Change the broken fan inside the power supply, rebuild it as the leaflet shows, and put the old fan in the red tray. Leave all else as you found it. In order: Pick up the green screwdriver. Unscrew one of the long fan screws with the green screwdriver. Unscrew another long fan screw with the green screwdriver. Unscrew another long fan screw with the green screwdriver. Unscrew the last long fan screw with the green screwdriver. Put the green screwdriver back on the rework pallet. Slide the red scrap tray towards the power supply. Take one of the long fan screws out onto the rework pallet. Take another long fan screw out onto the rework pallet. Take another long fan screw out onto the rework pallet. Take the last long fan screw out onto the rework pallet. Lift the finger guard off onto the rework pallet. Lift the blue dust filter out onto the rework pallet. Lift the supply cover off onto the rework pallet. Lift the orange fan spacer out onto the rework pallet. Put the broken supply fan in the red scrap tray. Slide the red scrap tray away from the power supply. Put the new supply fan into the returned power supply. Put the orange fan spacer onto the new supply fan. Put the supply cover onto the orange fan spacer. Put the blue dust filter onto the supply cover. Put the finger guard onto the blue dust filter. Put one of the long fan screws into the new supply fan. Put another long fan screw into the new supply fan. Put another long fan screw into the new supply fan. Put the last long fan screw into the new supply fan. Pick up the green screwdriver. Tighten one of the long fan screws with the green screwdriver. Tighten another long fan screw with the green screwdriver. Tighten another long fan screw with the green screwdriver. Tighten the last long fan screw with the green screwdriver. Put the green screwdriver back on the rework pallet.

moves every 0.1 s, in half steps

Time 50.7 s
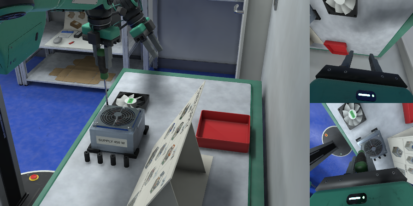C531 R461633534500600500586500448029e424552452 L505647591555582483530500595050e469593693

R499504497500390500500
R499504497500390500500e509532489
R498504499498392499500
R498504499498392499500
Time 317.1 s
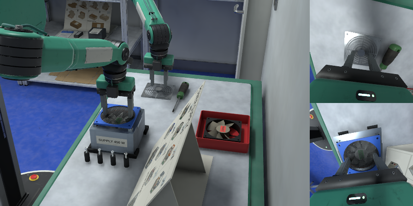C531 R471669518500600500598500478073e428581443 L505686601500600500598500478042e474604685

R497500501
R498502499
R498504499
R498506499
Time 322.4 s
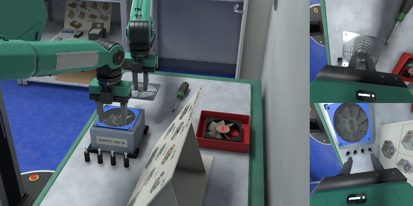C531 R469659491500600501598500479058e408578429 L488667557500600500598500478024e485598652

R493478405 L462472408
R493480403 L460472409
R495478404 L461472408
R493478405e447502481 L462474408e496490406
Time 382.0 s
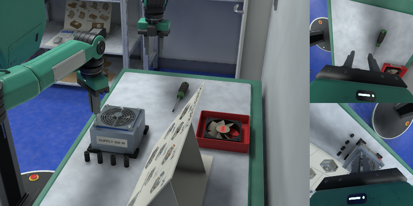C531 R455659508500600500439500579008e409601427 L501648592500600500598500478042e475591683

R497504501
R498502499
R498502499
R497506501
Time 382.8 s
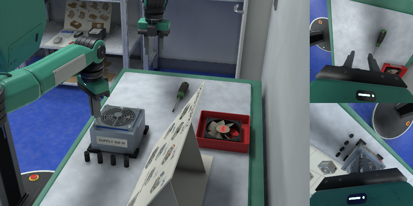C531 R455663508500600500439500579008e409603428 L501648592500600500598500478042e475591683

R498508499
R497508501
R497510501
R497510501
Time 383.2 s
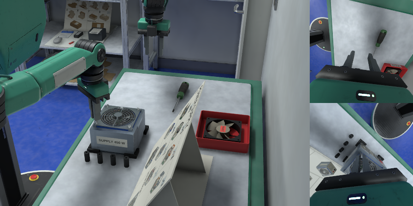C531 R455665508500600500439500579008e409604428 L501648592500600500598500478042e475591683

R497508501
R498508499
R500510500
R497510501
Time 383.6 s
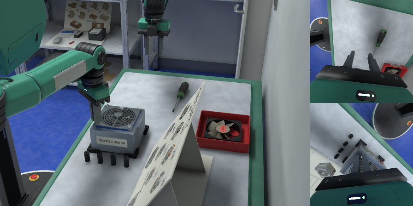C531 R455667507500600500439500579008e409605428 L501648593500600500598500478042e475591683

R497510501
R498508499
R500508500
R497498501
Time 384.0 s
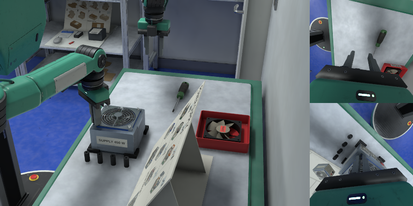C531 R455669508500600500439500579008e409606428 L501648593500600500598500478042e475591683

R498498499
hold
hold
hold
hold
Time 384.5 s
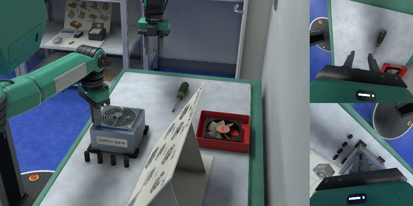C531 R455669508500600500439500579008e409606428 L501648593500600500598500478042e475591683

R498500499501546498500
R498500499501592498500
R499500497500606500500
R499500497502608501500
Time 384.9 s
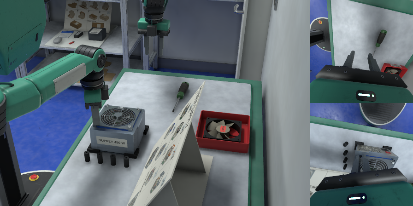C531 R455669508500600500498500600008e408608428 L501648593500600500598500478042e475591683

R499500497502610501500e498506499
R499500497500610500500
R500500496500610500500
R500500496500610500500
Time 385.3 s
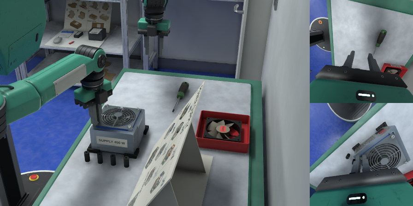C531 R455669508500600501573500568008e408610428 L501648593500600500598500478042e475591683

R500500496500610500500
R498500495500610500500e496508498
R498500495500610500500
R498500495500608500500
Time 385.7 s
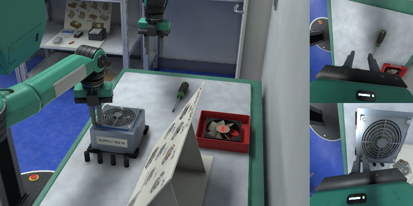C531 R455669508500600501600500492008e407613428 L501648593500600500598500478042e475591683

R496500494500608500500
R496500494500610500500e499508502
R496500494499610502500
R496500494499610502500
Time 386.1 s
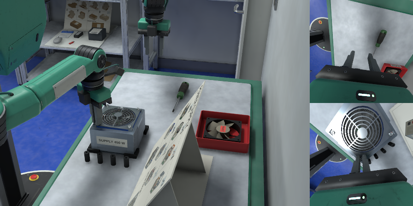C531 R455669508501600501562500422008e407615428 L501648593500600500598500478042e475591683

R494500495500610500500
R494500495500610500500
R494500495501608503500e499510502
R494500495501610503500e501506503
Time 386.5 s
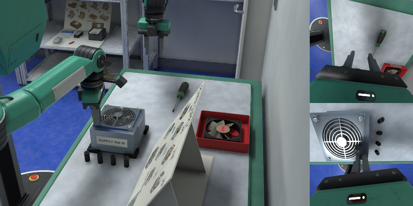C531 R456669508502600501494501400008e406618428 L501648593500600500598500478042e475591683

R493500497499610502500
R495500498499610502500
R495500498502610501500
R495500498502610501500
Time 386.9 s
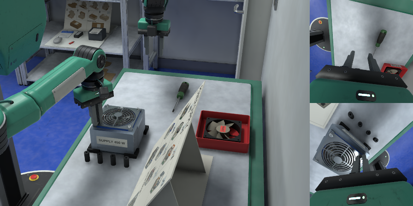C531 R455670508501600500416501446008e406621429 L501648593500600500597500478042e475591683

R495500498502610501500e498514504
R495500498502600501500
R496500498499564502500
R496500498499524502500
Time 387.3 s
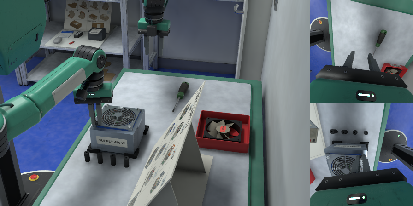C531 R455670508501600500400501500008e405624430 L501648593500600500598500478042e475591683

hold
hold
R498498499
hold
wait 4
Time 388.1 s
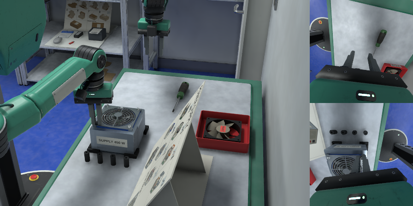C531 R455670508500600500400500502008e405624430 L501648593500600500598500478042e475591683

hold
hold
R498498499500500500510 L505504498500476500500
L514510498500448500503
L521514496500426500500
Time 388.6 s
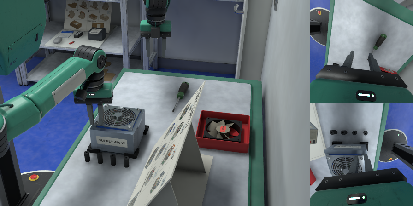C531 R455670507500600500400500502018e405624430 L503650592500600500600500504045e475592682

R497494501 L524516495500410500503e507502484
R497472501498498499500e508490501 L526516496500404500500
R501448498499490497505 L527516499500404500500e508512488
R512434492501468492500 L526518496500402500500e507518484
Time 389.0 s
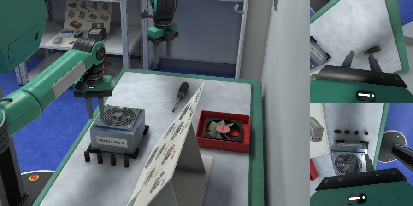C531 R456663507501600499400501499023e406620430 L509653591500600500578500563048e477593679

R522432486501446487505 L524522495500402500504e510518483
R527428484503434484500 L527516494501404498500e509512484
R530426483505432485504 L528516497501404498500e509508484
R527428484507432485500 L526520496500404500500e509510484
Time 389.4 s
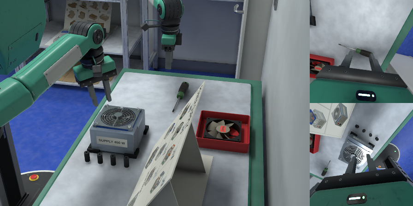C531 R462646503512599506415514449032e404613426 L516659590500600500505500600052e478596676

R526426486510434487505 L526516496500404500505e508508482
R526428486512434488500 L526516496500402500500
R524428485512432488505 L528518497499402497500
R524426487513430491500 L528520497501402498500
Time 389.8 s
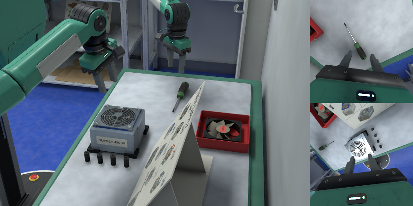C531 R468633500514597520447525419042e400608424 L521662589500600500443500582057e480598673

R521426488514432493504 L526520496500406500503e506512481
R521428488515432496500 L521526496498420499500e506510483
R519428487514432498505 L516534498499438497500e505518485
R517428486516432498500 L509542500500464500500e504522486
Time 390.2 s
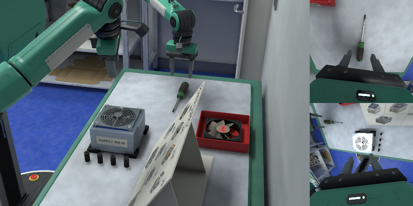C531 R473615496500593538500538407051e405604426 L527670588500600500405500532060e481601669

R517428486515432500504e547466523 L502540501500488500500
R516432485514436504500e543438522 L499522502
R513444486512444503500e533430519 Le502504495
R505486494508464501500e515454511
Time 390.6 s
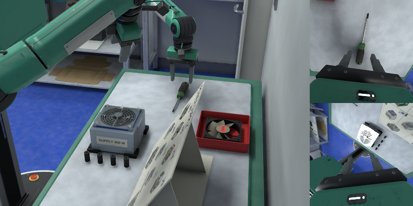C531 R477603493481588543536547420055e413593430 L527675588500600500405500530060e481603669

R501524498e496482498
R498526499500498500500
hold
hold
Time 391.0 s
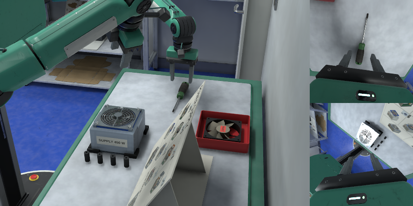C531 R477606493478588543541548423055e412591429 L527674588500600500405500530060e481603669

hold
hold
hold
L497522501
L497546501
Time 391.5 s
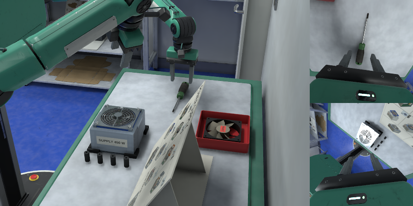C531 R477606493478588543541548423055e412591429 L527676588500600500405500530060e481604669

L498556504
L499554502
L497550501
L497540501
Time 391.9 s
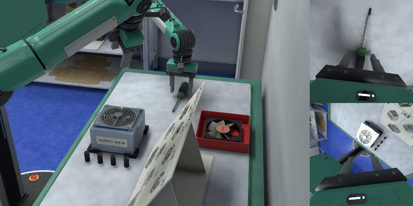C531 R477606493478588543541548422055e412591429 L527689588500600500405500530060e481611667

L499522502
R497498501
hold
L497498501500500500460
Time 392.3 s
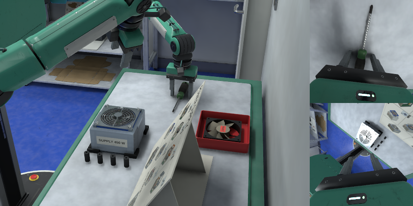C531 R477606493478588543541548423055e412591429 L527692588500600500405500530060e481612666

L497498501500500500460
L497498501500500500460
L497498501500500500467
hold
hold
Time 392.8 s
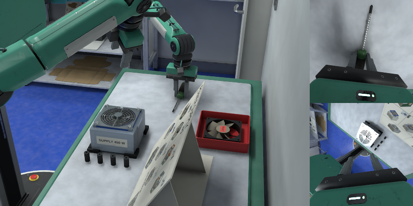C531 R477606493478588543541548422055e412591429 L527692588500600500405500530027e481612666

L497474501
L496448498500504500500e504472500
L485436484500524500500
L470436469500550500500
